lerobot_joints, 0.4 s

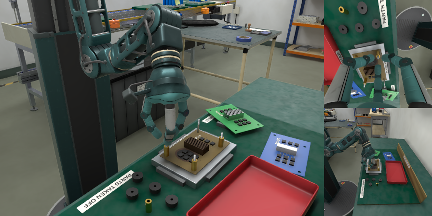R joints -16 2 124 -25 -93 -148, 414 48 96, 0 0 -100, -91 42 0, 22, tips 0 -19 152, 17 10 152, -17 10 152. Torso joints 705. Base. Camera 842 -242 428, -75 49 -46, 55 84 0
{"j1.pos": -16.2, "j2.pos": 2.3, "j3.pos": 124.0, "j4.pos": -25.2, "j5.pos": -93.4, "j6.pos": -147.9, "grip.pos": 15, "thumb_x.pos": 0.0, "thumb_y.pos": -19.3, "thumb_z.pos": 152.2, "index_x.pos": 16.7, "index_y.pos": 9.6, "index_z.pos": 152.0, "middle_x.pos": -16.9, "middle_y.pos": 9.8, "middle_z.pos": 152.4, "t1.pos": 705.4, "forward.pos": 0.0, "left.pos": 0.0, "turn_left.pos": 0.0}

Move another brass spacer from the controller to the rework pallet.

{"j1.pos": -16.0, "j2.pos": 1.9, "j3.pos": 123.0, "j4.pos": -24.9, "j5.pos": -92.2, "j6.pos": -147.5, "grip.pos": 15, "thumb_x.pos": 0.0, "thumb_y.pos": -18.7, "thumb_z.pos": 152.3, "index_x.pos": 16.2, "index_y.pos": 9.8, "index_z.pos": 152.0, "middle_x.pos": -17.3, "middle_y.pos": 9.9, "middle_z.pos": 152.4, "t1.pos": 705.4, "forward.pos": -0.2, "left.pos": 0.0, "turn_left.pos": 0.0}
